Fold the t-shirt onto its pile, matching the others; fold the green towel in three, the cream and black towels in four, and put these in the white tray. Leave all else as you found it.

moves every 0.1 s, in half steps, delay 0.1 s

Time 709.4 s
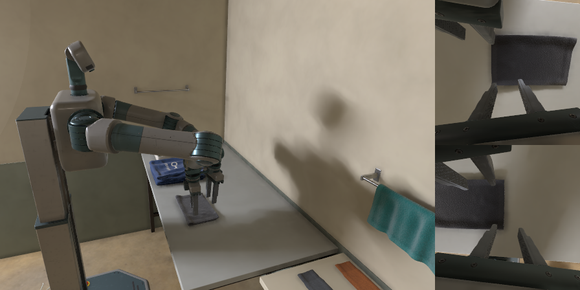C521 R476703546502600507525506403052e491590472 L496703571493600503450493586051e441615625

R485512509506486497500 L509512451503518504500
R486512511506486497500 L509512453503518504500
R488512510506488497500 L508512456501516504500
R489508508504492499500 L504508469
L501502484500506502500
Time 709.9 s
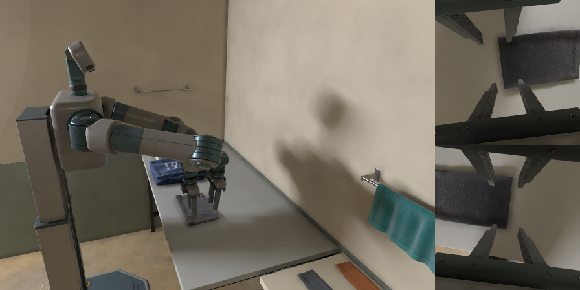C521 R473706548502599511535509407052e491593472 L499706561490599506462490592051e443616610

R496500501502498500500
hold
R496498501
hold
hold
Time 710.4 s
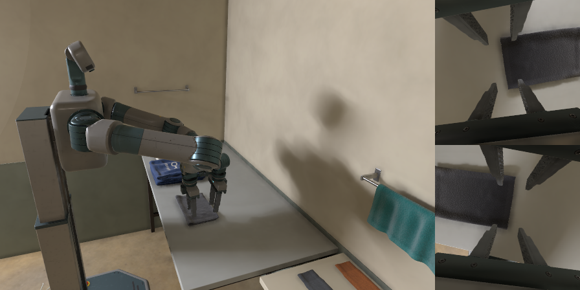C521 R473707548502599512537511408052e490593472 L499707559489599507465490593051e443617607

hold
R498498502 L498498502
hold
R499498504
hold
L496498503
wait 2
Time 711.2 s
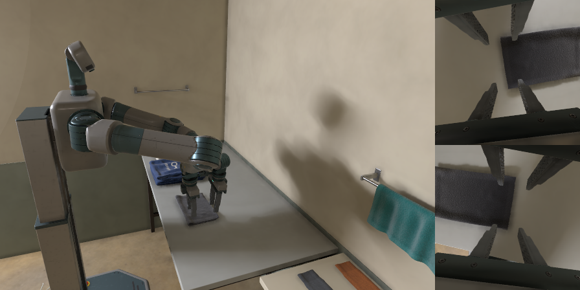C521 R473707549502599512537511408052e491594472 L500707559489599507465490593051e443617606

R501508504 L499508504
R503518506500500500497 L500518508502500500500
R506532509502500500500 L502532510504500499500
R506540511504500501500 L502542512504500499497
R504550511504498501500 L503550514504500499500
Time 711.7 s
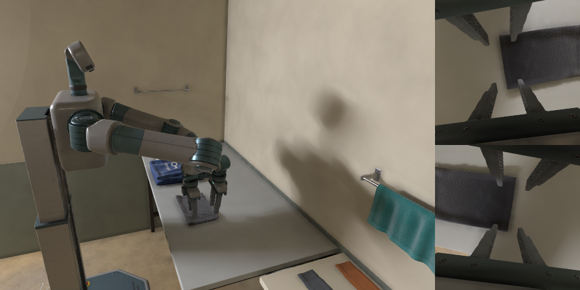C521 R474710550502599513537511408049e490595473 L500710560489599508464489593051e443618605

R504554511 L502554512506500501500
R502556508 L500554508
R499552506502500500500e497534515 L497550507
R498546502 L497544505
R496536503 L497536505500502498500
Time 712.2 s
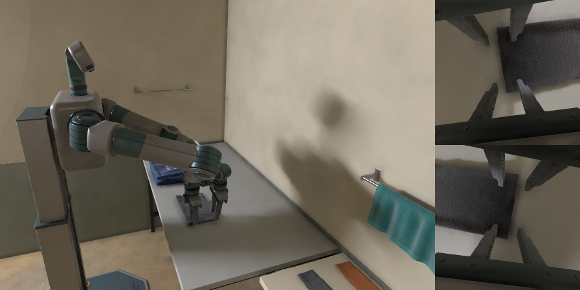C521 R475721551501599515537513408049e490603475 L501721562488599511465486592048e440624597

R496524501 L494524503
hold
hold
L496498501
hold
hold
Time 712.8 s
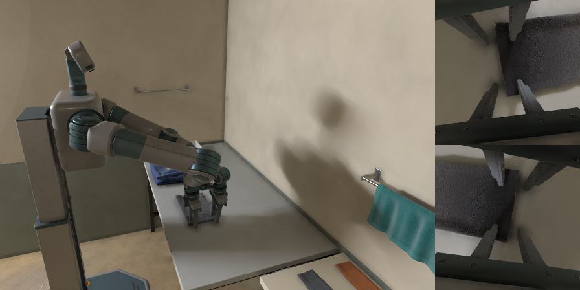C521 R475725551501599515537514408049e489606476 L501725562489599510465486593048e439627595

hold
R498500500 L496498501
L494500501
R498502502 L494502501
R498504502 L494504503
hold
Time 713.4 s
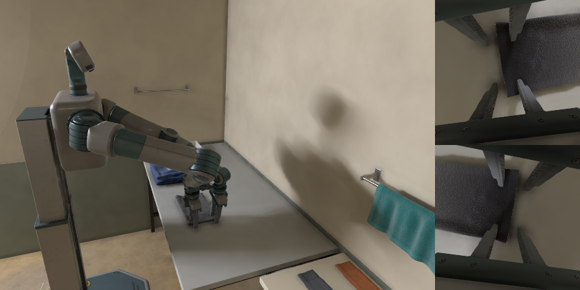C521 R475726551501599515537514408049e489607476 L501726562489599510465486593048e439627594

R498504500
hold
R498504502500500500493 L494502503500500500494
R496502503 L495502505502500502500
R495502507502500502493 L494502509504500501489
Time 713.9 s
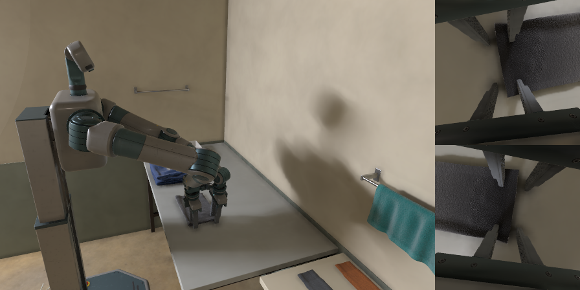C521 R475726551501599515537513408043e489607477 L501726562489599510465487593043e439627595

R494500509506500501500 L492500512505500503500
R494500509509500502493 L492500512507500503494
R492500512511500502500 L490500514509500504500
R494500511511498504490 L490500514511500504490
R492500514513498506490 L490500514511500504490
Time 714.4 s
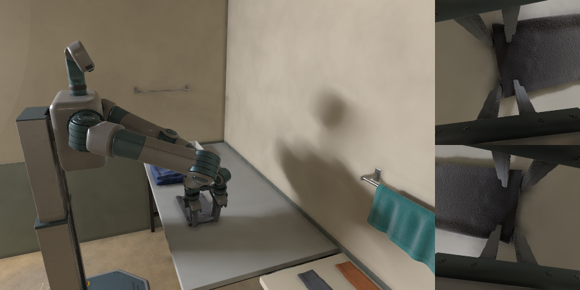C521 R474726553500598519537518409021e489608475 L500726563487598514466482592021e439627592

R494500509513498506504 L492498510509500502503
R495500507511500504500
hold
hold
hold
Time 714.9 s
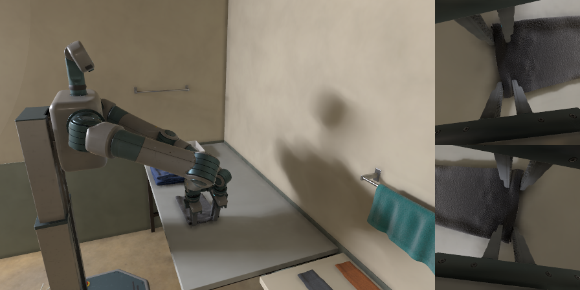C521 R474726554497597526537525410025e488608471 L500726564486597518466478591024e438627587

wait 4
R497500505
R497500505502500500490 L494500503500500500492
R495500507502500500490 L495500505
L493500507500500500490
R495498507500500500497 L493498507500500500496
R493498507500500500492 L491496508500500500496
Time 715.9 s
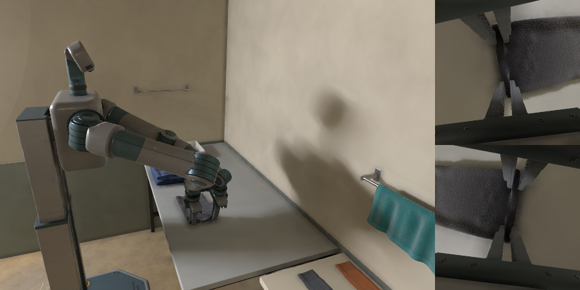C521 R474726555497596526537525411015e488609471 L500726564486597518466478591013e438627587

R493500507500500500494 L492498510
R493500507500500500494 L494498509500500500494
R495500507500500500494 L493498507500500500494
R495498505500500500495 L493498505500500500494
R494500503
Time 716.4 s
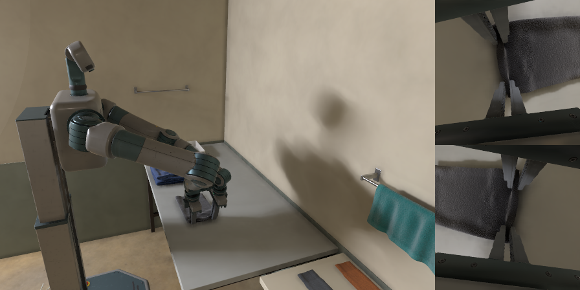C521 R473726556497596527537526411011e488609472 L499726566486597519466478591012e439627590

hold
hold
hold
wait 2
R497492505498500500500 L495490505498500498500
R495482507496500499500 L494480509
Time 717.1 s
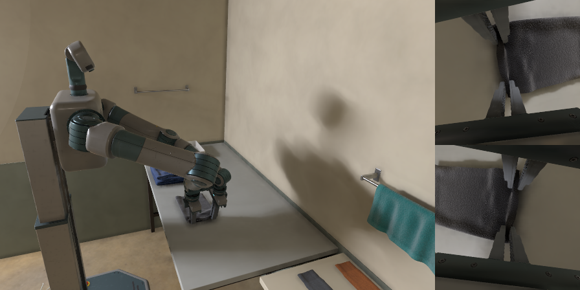C521 R473725556497596527537526411011e488609472 L499726566485597519466477591011e439627591

R494472511493500497500 L490468514
R493462516491500498500 L489460518496500499500
R490456520489500496500 L488454523493500497500
R486454525489500496500 L486452525491500498500
R485456529489500496500 L485452529491500498500
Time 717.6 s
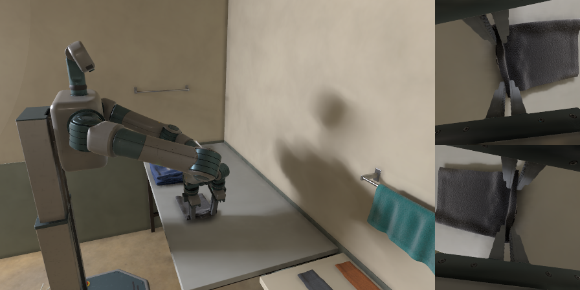C521 R472720559499598522537521409011e489606476 L498720569487598516466480592011e440625602

R487458529489500496500 L483456530491498498500
R487464527491500498500 L485464527491498498500
R488472523493500497500 L488470525
R491482516 L491482516496500499500
hold
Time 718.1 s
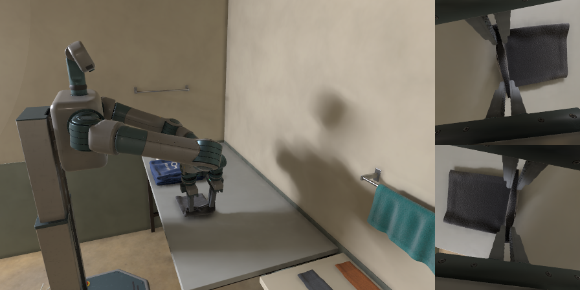C521 R470712564501599516537514408011e491601484 L496712574489599511465486593011e440621618

hold
L496496503
hold
hold
R496490509496502499500 L494490509496500499500
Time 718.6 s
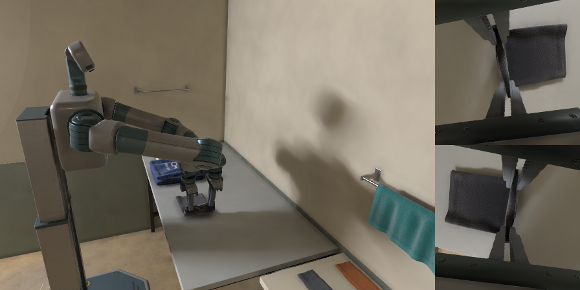C521 R470712565501599515537514408011e491600486 L495712575489599510465486593011e440621621

R491482518493502497500 L493484516493498497500
R488476525491502496500 L490478524491498498500
R487474529491500496500 L487476529491498498500e490486553
R486474533489500496500e501478559 L486474531489500496500
R484474536489500496500e499478567 L484474534489500496500
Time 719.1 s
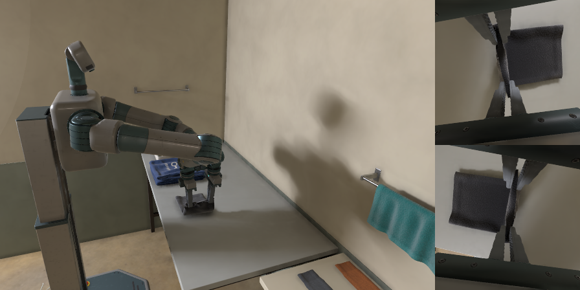C521 R468708569503599510537508407011e491598494 L494708579491599505464492593011e438619630

R483476540487502494500e495480580 L481476538487498496500
R480476545487502494500 L480478545485498497500
R479480549484502493500 L479480549483498495500
R478484553482502493500 L478484553483498495500
R476492555480502492500 L476492555480498494500
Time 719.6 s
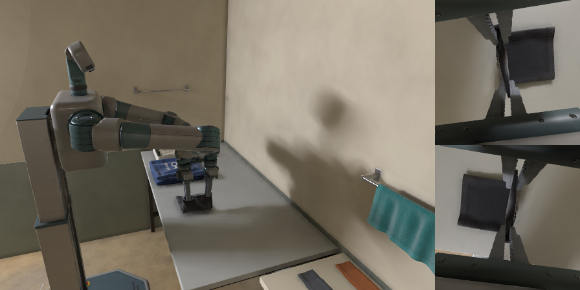C521 R465704577507600502536499407011e490594507 L491704587494600496463501593011e434617643

R476500557480502492500 L476500557478498492500
R475508560478502490500 L475508560476498492500
R475512560478500490500 L473512560476498490500
R475516560478500490500 L474516558476498490500
R476518555478502490500 L474520556478498490500
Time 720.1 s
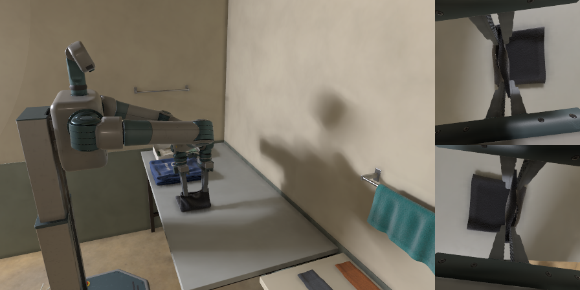C521 R461705589513598486534483408011e484595529 L486705599500598481463517591012e422620661

R477520551480502492500 L477520551480498492500
R478520545484502493500 L480522547484498493500
R481522540487500494500 L481522540487500494500e456516535
R482522536489500496500 L482522534489500496500
R486522531491500496500e458540547 L486522531489500496500
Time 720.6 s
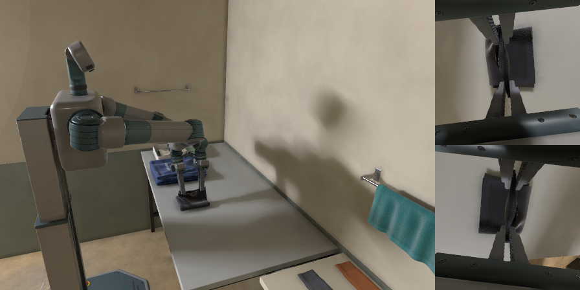C521 R457710599517595474532469410011e473601548 L482710609505595469463531588012e409625672

R485522527491500496500e462552534 L487522527491498496500
R488522525493500495500 L488522525491498496500
R490520520493500495500 L490520522493498497500
R492512514 L490514514
R495506505498500498500 L493506505498500498500
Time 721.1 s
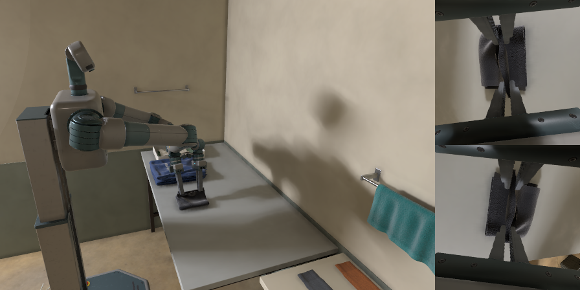C521 R454714605519593468531463413011e466609556 L480715614507593463463537585012e403628677

L498500500
hold
hold
hold
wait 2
R499498496 L499498496
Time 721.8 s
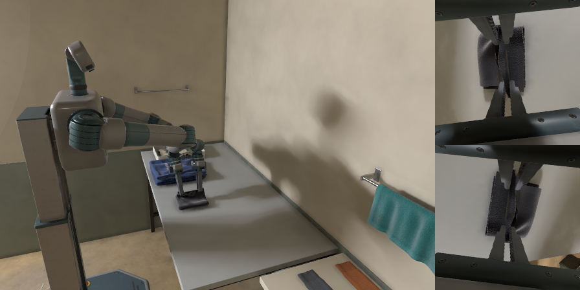C521 R454715605520592467531462413011e464610557 L480715615508592462464538585012e401629677

hold
L501498494
R499498496
R499498496
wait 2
R498500502e493514505 L498500502498500500500
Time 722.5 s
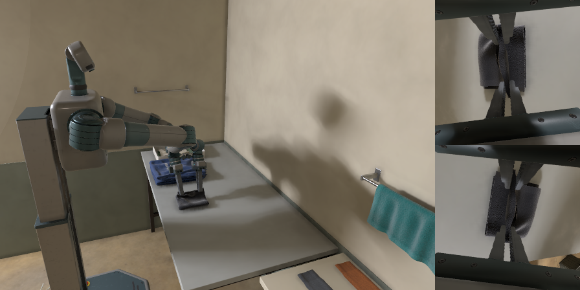C521 R454715605520592467531462413011e464610557 L480715615508592462464538585012e402629677

R496502509498500500500e487524507 L497502505
R495508515e478536514 L498508511496500499500
R493512518496500499500e472538515 L496512511
R495516517495500497500 L496516513496500499500
R494520513495500497500 L494518511496500499500
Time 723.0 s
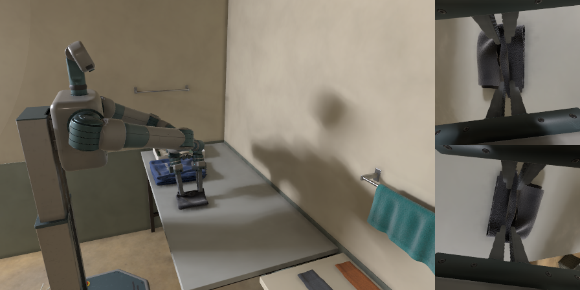C521 R453717608520591465531460414011e461616559 L480717617508591460464540584012e400630678

R496518511 L496518509
R495518505498500498500e477530508 L497516505498500498500
L498512500
R498506498 L498506498
hold
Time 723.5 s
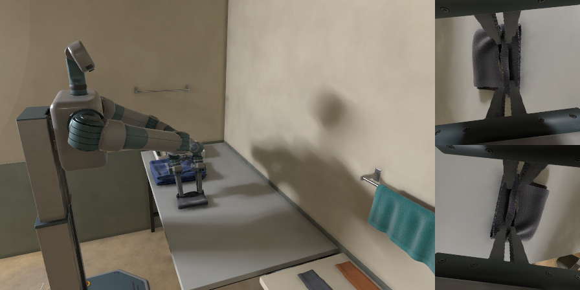C521 R453720609521591463530458414010e457619561 L479720618509591458464542584012e399632677

hold
hold
R496500503507498503515 L496500503506500501514
R496500509513498504520 L496500509513500504518
R491500518520498506500 L493500518520502506500
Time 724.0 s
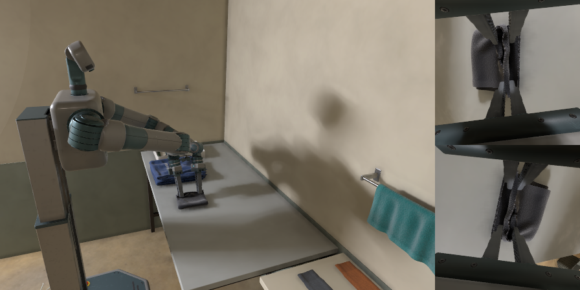C521 R453721610520591464531459414030e457620561 L479721619509591460464541584012e398632677

R489500527524498510500 L489500527524502508521
R484500534527498511500 L484498536528502509500
R483494540529498511505 L483494540531502510503
R484478536529498511500 L482476536529502511500
R485458529526498509500 L487456529524502510500
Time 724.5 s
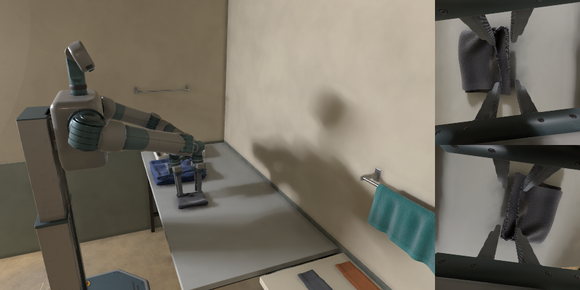C521 R450721616515597480534476409035e462619556 L477721625503597476463523590036e402628677

R491442518522498508500 L490442520522502508500e527454501
R494434511518498507503 L494436511518500507503e529452501
R496436503513500506500 L497436505516500507500
R498442498511500506500 L498440498511500506500
R499448496509500504500 L499448496509502504500
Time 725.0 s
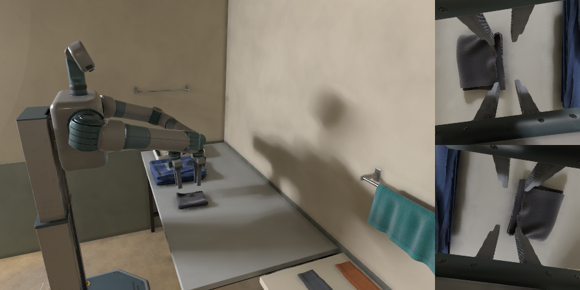C521 R449709620510599495536491407038e470612548 L475709628497599490463509593039e407618678

R501454494507500503500 L499454494507502503500
R500458492507500503500 L498460492507500503500
R500466490505500503503 L500464492
R500476492 L500476492
R501486494
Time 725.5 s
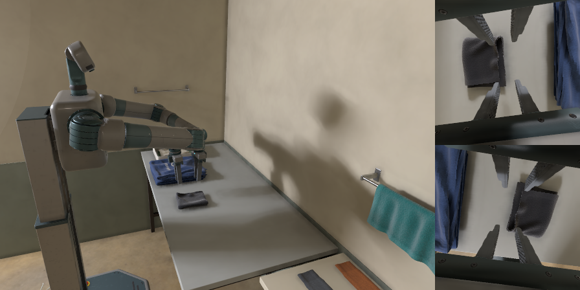C521 R449702619508600499536496407041e474608545 L475702628496600493463504593039e409614678

hold
hold
hold
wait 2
R503494481 L499496494502496500503
R505488464502502502500 L498494490504492499500
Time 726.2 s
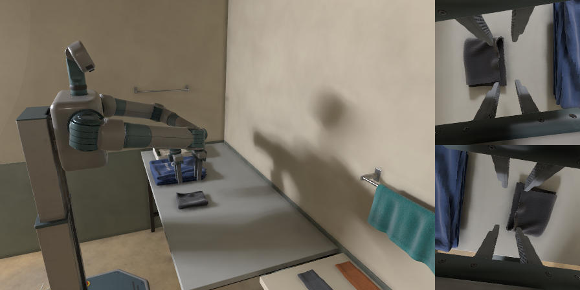C521 R449701618507600499536496407041e474607544 L476701627495600494463504593039e410614677

R509484449503502504500 L497492486504486499500
R511482441501504504500 L497492484506484497500
R510480437501504506500 L497492484506482497500
R512480437501504506503 L497494484506482497500
R514478432501504506500 L497494482506480497500
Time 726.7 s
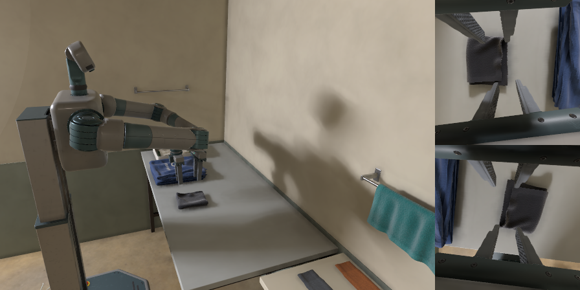C521 R451698610505600500535498406041e479606535 L475700625497600496455502589042e410613677

R515478430501506506500 L496494480506478497503
R516478426499506506500 L496496480506476497500
R516476426499508506500 L496496478506474497500
R520476423499508504500 L495498476504470497500
R522474424500510502500 L493500475504464499500
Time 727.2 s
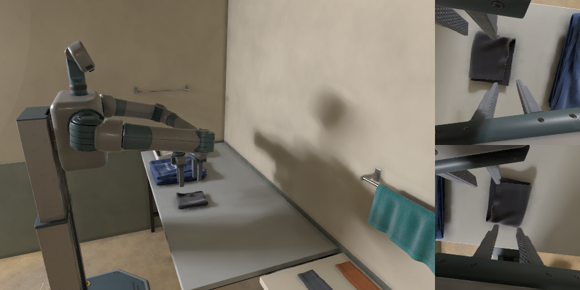C521 R454694596501600500531500405044e486603521 L475699622499600499442500581045e411614676

R524474424500512500500 L493502475502458500500
R527474426500514500500 L493504473502456500500
R527476426500514500500 L493506473500454500500
R529476427500514500500 L492510471500452500500
R531476427500514500500 L492512471500452500500
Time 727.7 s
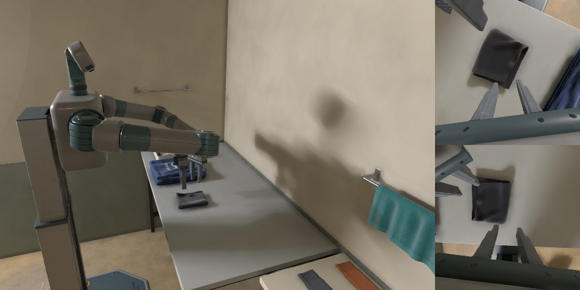C521 R460689581501600501523500403044e490599505 L474700617500600501422499562045e413617673

R533474428500514500500 L490514471500452498500e507518484
R533474428498514500500 L491516473500452498500
R533472428498516500500 L491516473500450498500
R533472428498516500500 L491518475500452500500
R535472428500514500500 L494518477500452500500
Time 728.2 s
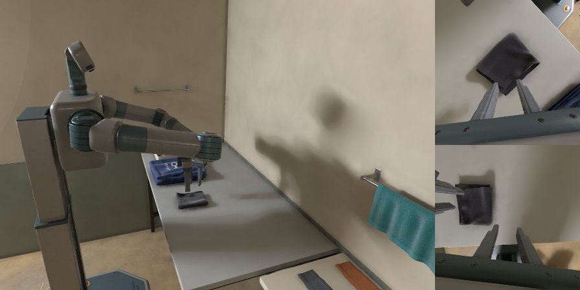C521 R467684567501600501513500401044e492595489 L473703612500600500405500533045e413621671

R535470426500514500500 L494520479500456500500
R537468426500516500500 L494520481500458500500
R536464424500520500500 L495520483500462500500
R539462425500522500500e486470415 L495520483500464500500
R539462427500522500500 L495522485500468500500
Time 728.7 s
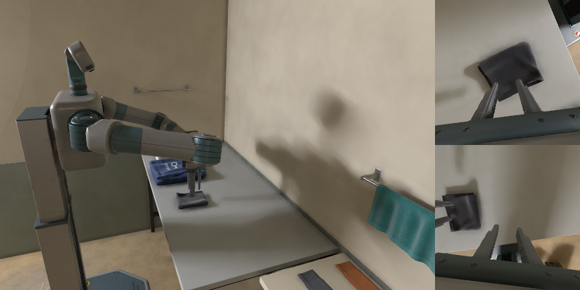C521 R475678551501600501500501400044e490590468 L472708607499600500400499500045e414627667

R538462432500522500500 L495524487502470500500
R535466436498520500500 L496526491502472500500
R532468445498518500500 L497528494500474498500
R529474452498516500500 L497530496500478498500
R525480461500514500500 L496534499500484498500
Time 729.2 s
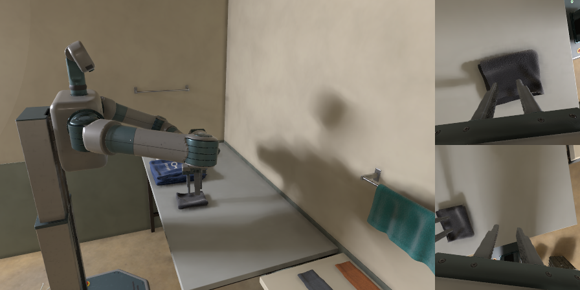C521 R482672539501600501487501401044e487586456 L472713605499600501402500481045e413630665

R522484467500512500500 L496542499500490500500
R519486472500510500500 L498544500500494500500
R513490481 L498536500
L498520500
hold
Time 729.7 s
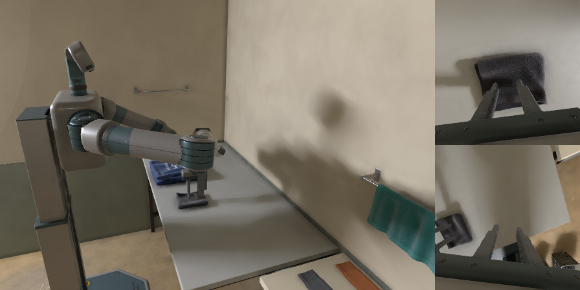C521 R487669532500600501479501402044e484585449 L471721605499600501404499473045e412635663

hold
hold
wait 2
R496498503 L496498503
hold
hold
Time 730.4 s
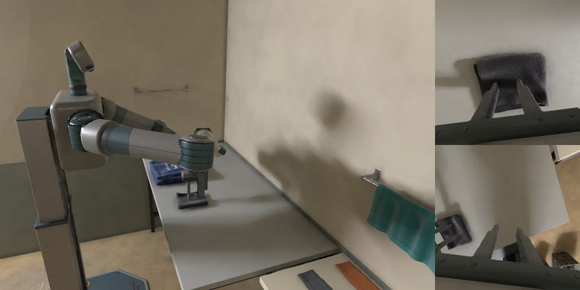C521 R487668532500600501479501402044e484584448 L471722605500600501404500473045e412636663

R496498503
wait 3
L498500500
hold
L498502500
hold
L498502500
hold
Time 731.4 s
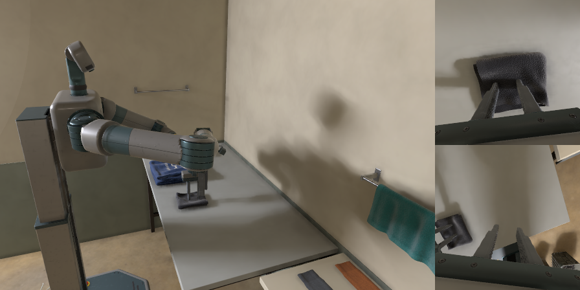C521 R487668532500600501479501402044e484585449 L471722605500600501404500473045e412636663

L496502501
L496502501
hold
L498502502
L496502501
L492502500
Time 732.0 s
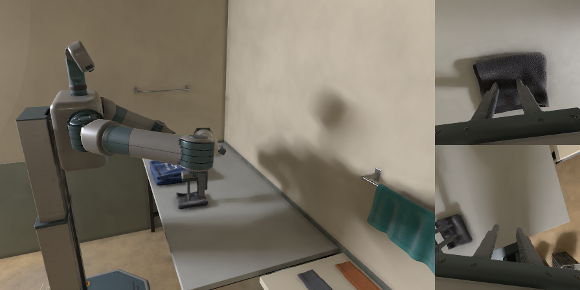C521 R487668532500600501479501402044e484585449 L471723605500600501404500473044e412636663

L487500498
L483500495500498500500
L477500494
L470500492
L461500487500498500500
